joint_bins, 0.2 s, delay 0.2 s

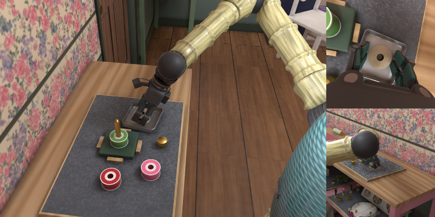R joints 126 48 63 125 -93 -67 -111, 678 -144 53, 41 6 -91, 13 -99 0, 66. Torso joints 418. Camera 380 549 730, 23 -72 -66, -95 -32 2

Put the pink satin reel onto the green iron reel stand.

133 128 130 126 135 126 125 151 128
